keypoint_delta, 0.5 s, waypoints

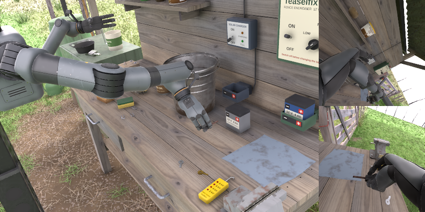R 90 616 942, 35 93 6, 21 -2 -98, 4, tips 15 31 123, 24 58 125, 6 44 66, -13 41 58. L -326 253 1439, 58 -15 -80, -82 -6 -57, 96, tips 17 13 122, 29 -106 124, 6 -107 125, -18 -107 121. Camera 1614, -7 47 88, 99 15 0

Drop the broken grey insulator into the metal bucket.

R500375506497499503507496517t504515495i499485494m500501497r500503498 L500500500500500500499500500
